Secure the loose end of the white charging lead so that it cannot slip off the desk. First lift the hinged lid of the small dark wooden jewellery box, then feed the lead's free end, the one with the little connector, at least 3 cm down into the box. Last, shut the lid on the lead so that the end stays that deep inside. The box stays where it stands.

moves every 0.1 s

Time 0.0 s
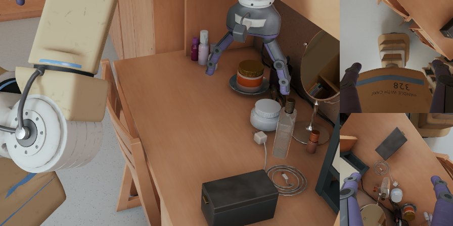C537 R528595405500600500411500546126t500426646i500574647e474520385 L435566424500600500589500454126t500575646i500426647e368513411

R498498499 L498499499
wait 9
R498501499500497500500
R497503498500494500500
R496505497500491500500
R496507497500488499500
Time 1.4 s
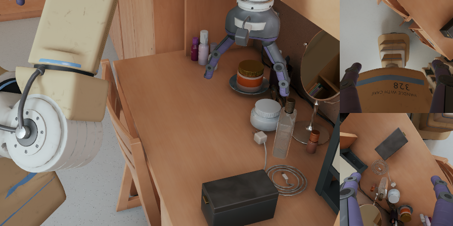C537 R528597404500600500408500539126t500426646i500574647e474521386 L435566424500600500589500454126t500575646i500426647e368513411

R495510496500485499500
R494511495500482500500e497505507 L498499500
R493512495500481500500e497503505
R494512495500481500500e497505506
R494512495500481500500
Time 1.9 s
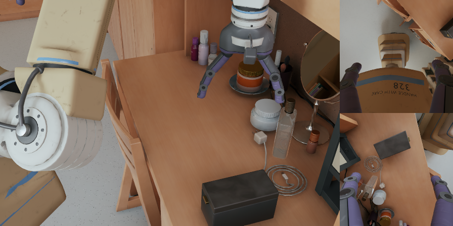C537 R525604402500600500400500507126t500426646i500574647e471523390 L435566424500600500589500454126t500575646i500426647e368513411

R494512495500481500500
R494512495500481499500
R494512495500481499500
R494512495500481500500
R494512495500481500500
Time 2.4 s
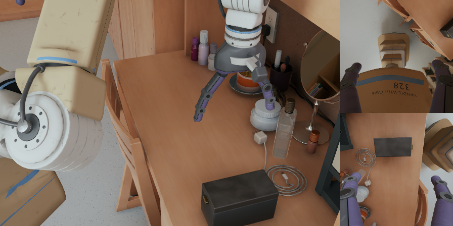C537 R523610400500600500403500476126t500426646i500574647e469528395 L435566424500600500589500454126t500575646i500426647e368513411

R494512495500481500500
R494511495500481500500
R494511495500481499500e499505505
R494512495500482499500e499501501
R494512495500482500500e500500500
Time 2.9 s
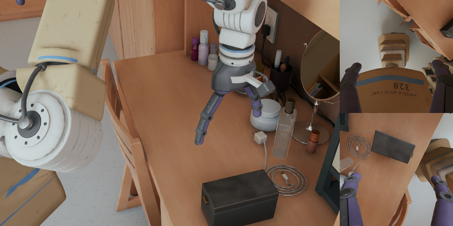C537 R521618397500600501420500441126t500426646i500574647e468531398 L435566424500600500589500454126t500575646i500426647e368513411

R494512495499481500500e501499499
R494511495500481500500e501501501
R494511495500482500500e501501501
R494512495500481499500e502501500
R494512495500481499500e502503502
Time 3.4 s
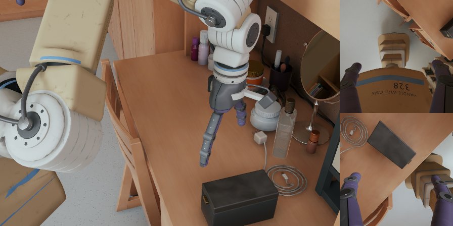C537 R519626395500600500445500416126t500426646i500574647e468531398 L435566424500600500589500454126t500575646i500426647e368513411

R494511494500481500500
R494512495500481500500
R494512495500482500500e503503502
R494512495500481499500e504501500
R494512495500481499500e504504502
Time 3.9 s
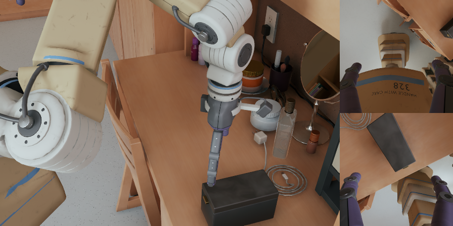C537 R516633392500600500478500403126t500426646i500574647e469533399 L435566424500600500589500454126t500575646i500426647e368513411

R494511495500481500500
R494512495500481500500
R494512495500482500500
R494511495500482500500
R495510496500483499500
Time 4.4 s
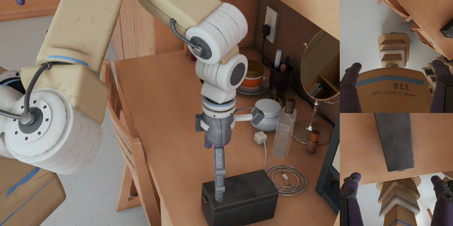C537 R514640390499600500512500401126t500426646i500574647e471537402 L435566424500600500589500454126t500575646i500426647e368513411

R496508496500486499500
R496505497500490500500
R497503498500493500500
R497502499500495500500
R498501499
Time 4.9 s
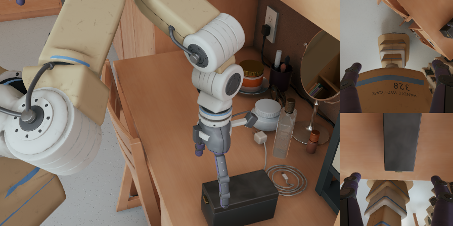C537 R513644388500600500530500405126t500426646i500574647e471540404 L435566424500600500589500454126t500575646i500426647e368513411

hold
hold
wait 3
R497497499
hold
hold
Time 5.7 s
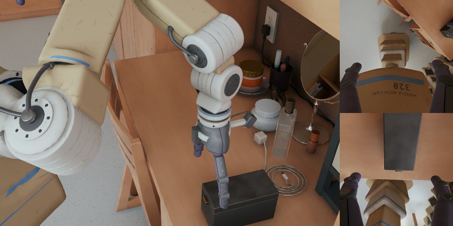C537 R512644388500600500531500405126t500426646i500574647e471540404 L435566424500600500589500454126t500575646i500426647e368513411

R499498500
hold
R499499499t500504500i500496500
R501507498t500512500i500488500
R504517496t500512500
R505523496t500510499i500490499
R505524496t500507500i500489500
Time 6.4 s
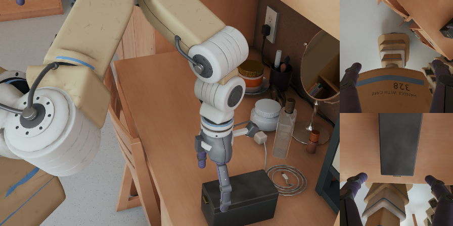C537 R514650387499600500530500405106t500439646i500561647e476545405 L435566424500600500589500454126t500575646i500426647e368513411

R505521496t500505500i500489500e516516501
R504517496t500505500i500488500
R501509497t500506500i500489499
Rt500507500i500495500
Rt500508500i500496499
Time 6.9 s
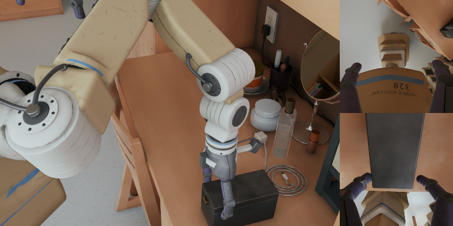C537 R516658386500600500530500405080t500448646i500545646e481551406 L435566424500600500589500454126t500575646i500426647e368513411

R499498500t500508498
Rt500498500i500494500
Rt500499501i500490500
Rt500503501i500486499
hold
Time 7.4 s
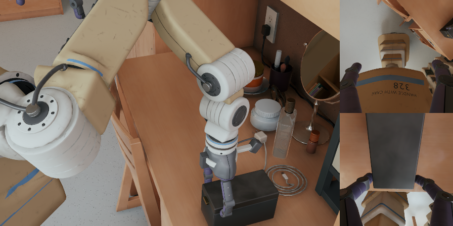C537 R516658386500600500530500405073t500450646i500540646e481551406 L435566424500600500589500454126t500575646i500426647e368513411

R499497500t500509500i500488494
R500486500501500497500i500488493
R503472501502500494500
R508462502502500492500i500490496
R513458504502501491500
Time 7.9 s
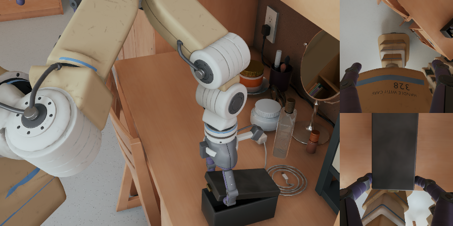C537 R518651387505600502531500405070t500451646i500538642e476544404 L435566424500600500589500454126t500575646i500426647e368513411

R519459506502501491500
R525463507502500491500e491480490
R530468508502500491500e498485491
R535472510503500490500
R537479511503500490500t500507500i500491499
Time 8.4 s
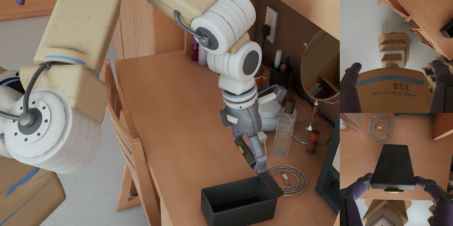C537 R533631392523597507530500405070t500451646i500538641e471535400 L435566424500600500589500454126t500575646i500426647e368513411

R539484511503500490500
R534491509502500492500
R527496508502500493500
R515497505
hold
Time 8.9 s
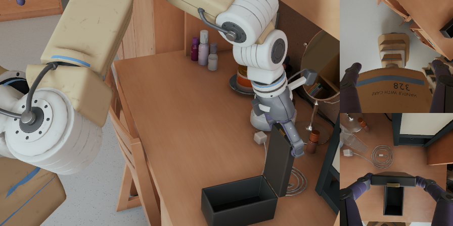C537 R550627397535593511530500405071t500451646i500538642e477537400 L435566424500600500589500454126t500575646i500426647e368513411

hold
R498498499
R499499499t500506500i500492499
R499498499t500502500i500497500
R498496499t500499500i500501501
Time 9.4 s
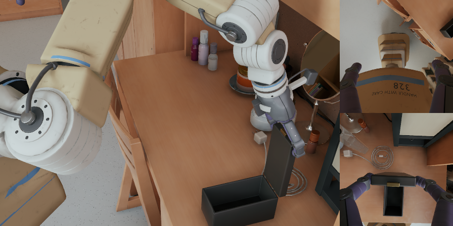C537 R550627397535593511530500405071t500451646i500539642e477537400 L435566424500600500589500454126t500575646i500426647e368513411

R494488499t500497500i500503504
R491479498t500495500i500504505
R489475497t500491500i500513504
R489476497t500497500
R493484497i500508500
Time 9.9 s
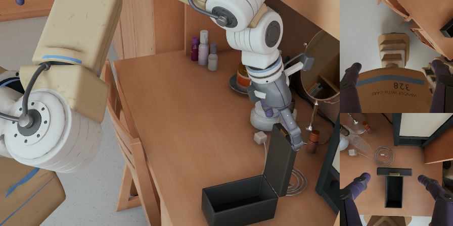C537 R547618396536593511530500405091t500443646i500551647e471532398 L434566424500600500589500454126t500575646i500426647e368513411

hold
hold
R499499500
Rt500506500i500497500
R499499503499497499500t500513497i500489498e501500499
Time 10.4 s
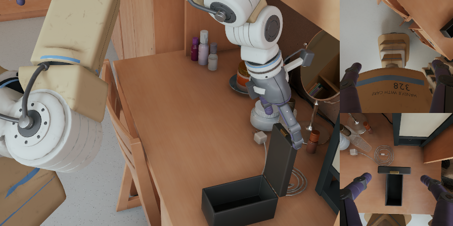C537 R546617396535593511530500405092t500445646i500553647e471531397 L435566424500600500589500454126t500575646i500426647e368513411

R500500506497493499500i500489497
R501501511495489499500t500507496i500488492
R502502514494486499500t500504495i500486485
R502502516494484499500t500508492i500488487
R502503517494483498500t500512488i500490492
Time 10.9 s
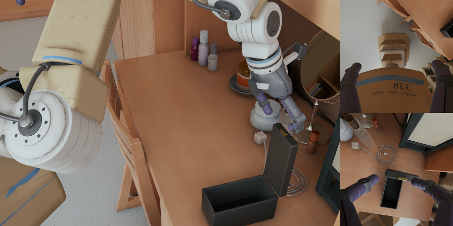C537 R547618402535593510549491413053t500462639i500531633e471533399 L435566424500600500589500454126t500575646i500426647e368513411

R502503517494483498500i500490498
R502503516494484499500t500505495i500488500
R502504516493484499500t500502499i500489500
R502505515493484498500t500503500i500495500
R502506514494483498500t500506500i500497500
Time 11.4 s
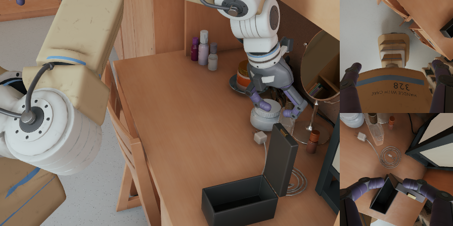C537 R549621411534594509572480434029t500472630i500517631e472539403 L435566424500600500589500454126t500575646i500426647e368513411

R501508513494483498500t500506500
R501511512493484499500t500505500
R501513511493484500500t500504500e508512504
R501517510492484500500t500504500e510514504
R501520509492484501500t500500499i500499499
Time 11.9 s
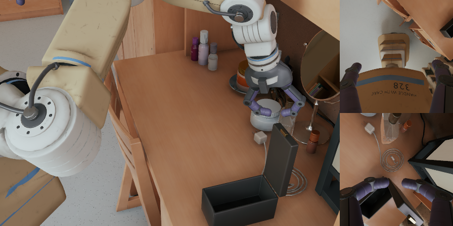C537 R550629417533594506588472462020t500480630i500516631e474545406 L435566424500600500589500454126t500575646i500426647e368513411

R501523508492485501500t500501499i500496498
R500526506492485501500t500503500i500500499
R500528505491485501500t500502499i500498499
R500528504491485501500t500502500i500502501
R501528503491484501500
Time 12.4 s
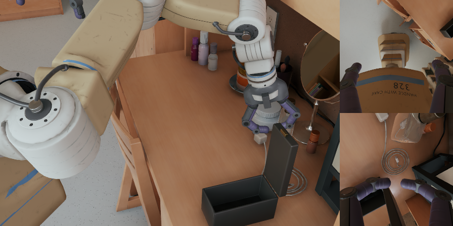C537 R551644421530596499595470494015t500483629i500515630e479557409 L435566424500600500589500454126t500575646i500426647e368513411

R502527501491484501500
R505527500492485502500
R507527500493486502500
R510528498494485503500
R514529497494485504500
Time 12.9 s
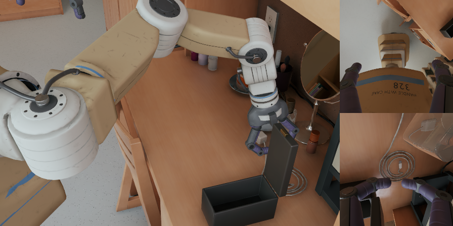C537 R555660421527596492594476525016t500483630i500516631e487571408 L435566424500600500589500454126t500575646i500426647e368513411

R517528495494485504500
R517525495495486503500
R513519496497489502500
R509512497498492502500
R504504498499495501500
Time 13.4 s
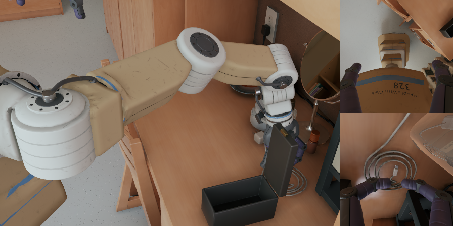C537 R563672420523597489587485547016t500483630i500516631e503583398 L435566424500600500589500454126t500575646i500426647e368513411

hold
hold
hold
hold
hold
R497498498
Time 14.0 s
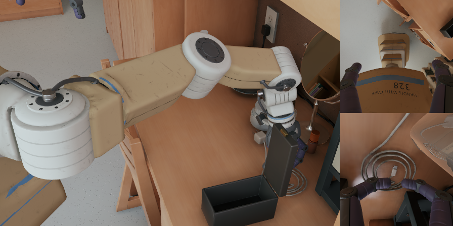C537 R564673420523597489586485549016t500483630i500516631e504584397 L435566424500600500589500454126t500575646i500426647e368513411

hold
R497497498
hold
hold
R499505498
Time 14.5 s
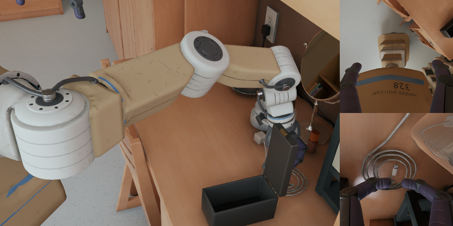C537 R564673419523597489586485549016t500483630i500516631e503584397 L435566424500600500589500454126t500575646i500426647e368513411

R500511498
R500511498
R499508499
R498506498e503506496
R497505499
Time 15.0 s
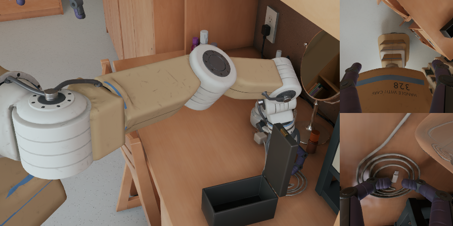C537 R564679419523597489586485549016t500483630i500516631e506588394 L435566424500600500589500454126t500575646i500426647e368513411

hold
R498501499t500499501
hold
Rt500499502
Rt500504502i500495500
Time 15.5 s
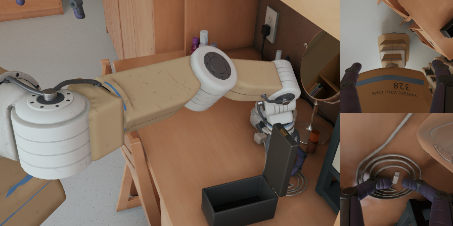C537 R564679419523597489586486549015t500484629i500516631e507589394 L435566424500600500589500454126t500575646i500426647e368513411

Rt500504501
Rt500504501i500495500
Rt500503501i500495500
Rt500503501i500495500
Rt500503501i500495500
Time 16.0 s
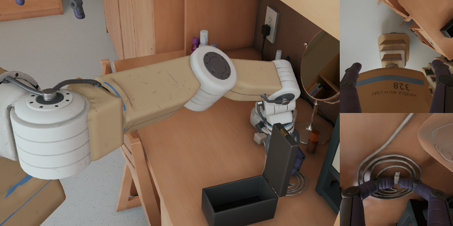C537 R564679419522597489586486549005t500488630i500510631e507589394 L434566424500600500589500454126t500575646i500426647e368513411

Rt500501499i500497498
Rt500503498i500494496
hold
hold
hold
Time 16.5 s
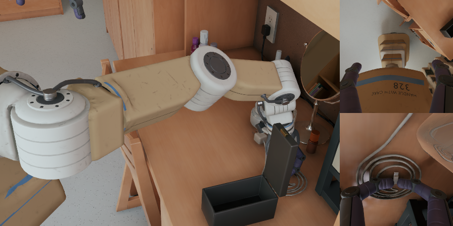C537 R564679419523597489586485549004t500488629i500509630e506589394 L435566424500600500589500454126t500575646i500426647e368513411

R498496499
R498491499
R496487499t500503499i500495498
R491485500t500502500i500497499
R481482501501501501500
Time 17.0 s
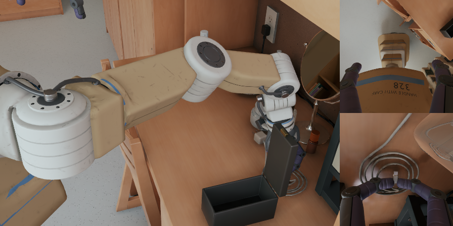C537 R564676419523597489586485549004t500488630i500508630e503585398 L435566424500600500589500454126t500575646i500426647e368513411

R474480503501501503500t500502499
R470480503501501504500
R468481502501502504500
R468482499503502506500i500496498
R468485496505502509500t500503498i500495498
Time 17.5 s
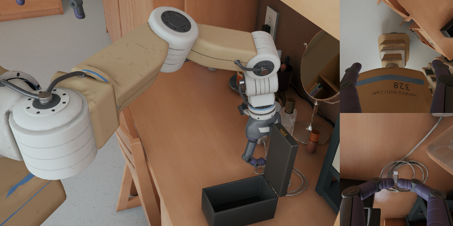C537 R548666421516598493588489546004t500489630i500508630e490575407 L435566424500600500589500454126t500575646i500426647e368513411

R466487493507503512500e497481501
R464490490508504514500i500494497e501482499
R458491485508504515500e499484499
R453493482508504514500e497484499
R451494480506503513500e496483499
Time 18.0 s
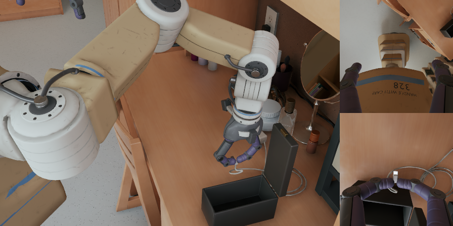C537 R528661414493600507592504540003t500488630i500508631e486565408 L435566424500600500589500454126t500575646i500426647e368513411

R450496477504502512500e497483498
R450497476501501511500e495486499
R451497477500501510500e494491500
R451498476500501510500e496495500
R452499475500501509500e499492498
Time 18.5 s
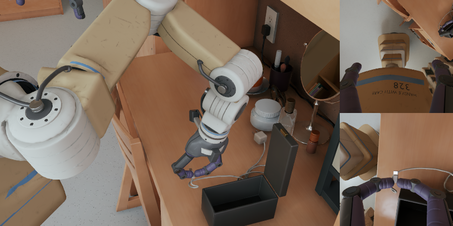C537 R502660402475596511591519537003t500488630i500508631e481558408 L435566424500600500589500454126t500575646i500426647e368513411

R453499475500501509500e501493498
R454499474500501510500e504501499
R458498473500501511500e511506497
R466497474500501510500
R484496480500500501500
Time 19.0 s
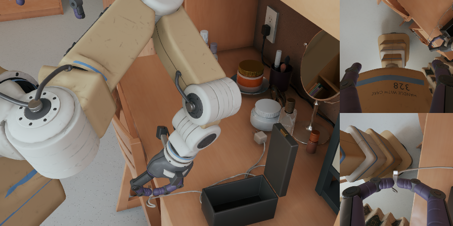C537 R480660388460591513587534535003t500488630i500508631e485558407 L435566424500600500589500454126t500575646i500426647e368513411

R503496488501498490500i500495497
R520495496501497484500i500496498
R533494500500497483500t500502499
R540494503500498485500
R541495504501498486500
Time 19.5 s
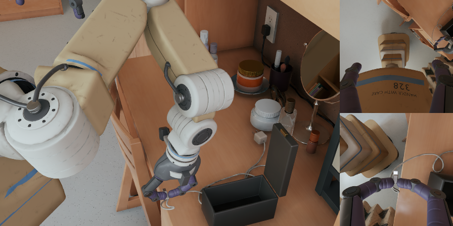C537 R492658386482597514591511539003t500488630i500508631e480555407 L434566424500600500589500454126t500575646i500426647e368513411

R542495505501498486500
R539495505501498487500
R532495505501498489500
R524496503501499491500t500503498
R513497501500500494500
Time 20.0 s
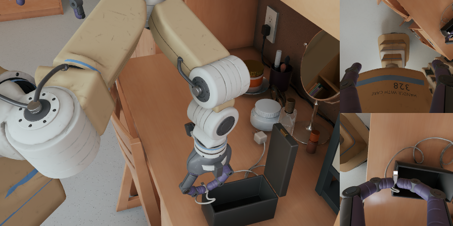C537 R512656389502599516590492542003t500488630i500508631e480555407 L435566424500600500589500454126t500575646i500426647e368513411

R503498500t500502499i500497498
hold
hold
hold
hold
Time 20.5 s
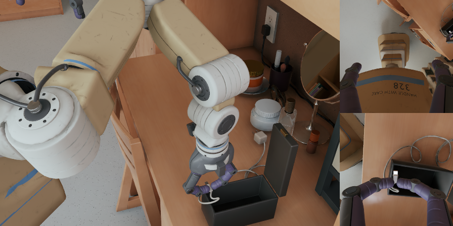C537 R513656389504599515590490542003t500488630i500508631e480555408 L435566424500600500589500454126t500575646i500426647e368513411

R499499500
hold
R499499500
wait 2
R508500501500499496500e499501501
R518502502498499491500e495507503
R524505502497499488500e489513508
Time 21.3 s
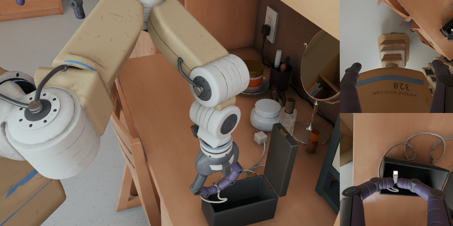C537 R519658390512598514589483543003t500488630i500508631e479556408 L435566424500600500589500454126t500575646i500426647e368513411

R526508503497499486500e488518509
R524513503498500490500
R519517502499502495500
R515520501500503498500t500503498i500495497
R511521501
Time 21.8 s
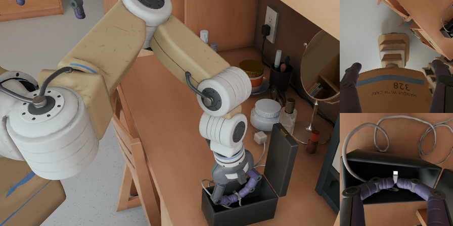C537 R531667392523597511587474542003t500488630i500508631e479566411 L435566424500600500589500454126t500575646i500426647e368513411

R506520500500501499500t500504498i500494497
R501519499
R499516498i500495497
R499514498t500503499i500496498
R499508499
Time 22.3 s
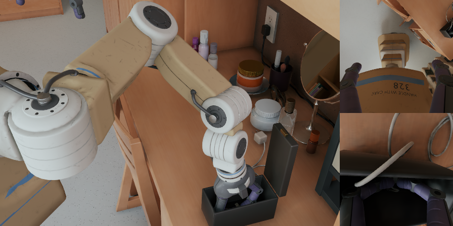C537 R532676392523597511587474541003t500488630i500508631e481575411 L435566424500600500589500454126t500575646i500426647e368513411

hold
hold
R499498499
hold
Rt500501498i500498498
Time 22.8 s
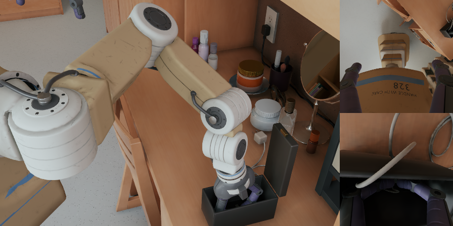C537 R532677392523597511587474542003t500489631i500508631e481576411 L435566424500600500589500454126t500575646i500426647e368513411

R499497500t500498499i500503499
R499496500t500496499i500506499
R499495500t500496500i500507500
R499492499
R499486499i500502500
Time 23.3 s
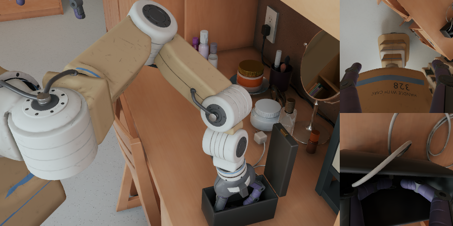C537 R532675392524597511587474542014t500485630i500515630e481575411 L435566424500600500589500454126t500575646i500426647e368513411

R499478500e501481499
R499471500
R499466499
R499463499
R499467500
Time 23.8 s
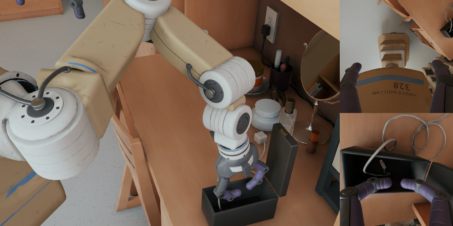C537 R532659392524596511587473541014t500484630i500515630e479562410 L435566424500600500589500454126t500575646i500426647e368513411

R499474500
R499484500
hold
hold
hold
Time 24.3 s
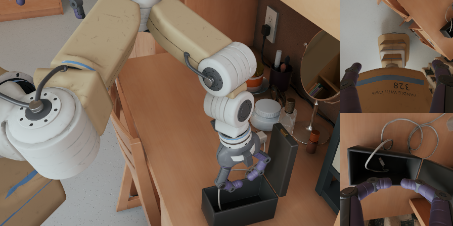C537 R532654392524597511587474542014t500484630i500515630e477557409 L435566424500600500589500454126t500575646i500426647e368513411

R499497499501503500500t500489501i500512500
R500494499502507501500t500481504i500524509
R500491500504512501500t500476512i500534516
R501489501505515500500t500470514
R501487501505516500500i500519507
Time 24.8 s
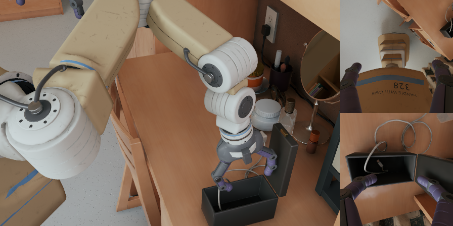C537 R533650392525596512594473523082t500451644i500549646e477555409 L435566424500600500589500454126t500575646i500426647e368513411

R501487500505517501500t500487504e500489496
R501487500505518501500e499488496
R501487500505517501500i500502500
R501487501506517501500
R501487501506517501500
